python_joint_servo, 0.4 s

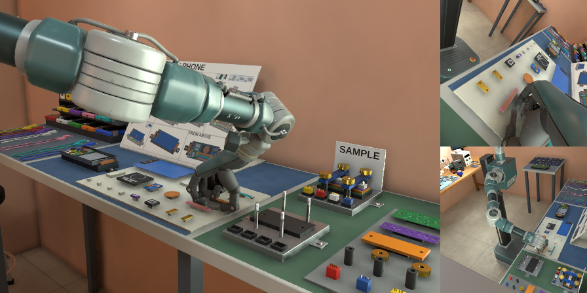R joints 61 54 -74 59 116 -83 -107, 523 -340 1, 0 -1 -100, -22 98 -1, 18, tips 17 24 106, 17 70 107, 6 44 74, -10 40 66, -21 40 59. Torso joints 686. Base. Camera -48 -876 332, 72 65 -25, 68 -74 1
arm.servo_j([1.064, 0.950, -1.290, 1.021, 2.025, -1.452, -1.864])
arm.gripper.move(0.018)
arm.move_thumb(0.017, 0.024, 0.106)
arm.move_index(0.017, 0.070, 0.107)
arm.move_middle(0.006, 0.044, 0.074)
arm.move_ring(-0.010, 0.040, 0.066)
arm.move_little(-0.021, 0.040, 0.059)
torso.move(0.686)
base.move(0.000, 0.000, 0.000)

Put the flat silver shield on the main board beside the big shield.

arm.servo_j([1.064, 0.950, -1.290, 1.021, 2.024, -1.451, -1.864])
arm.gripper.move(0.009)
arm.move_thumb(0.018, 0.027, 0.106)
arm.move_index(0.018, 0.063, 0.108)
arm.move_middle(0.007, 0.044, 0.074)
arm.move_little(-0.021, 0.039, 0.059)
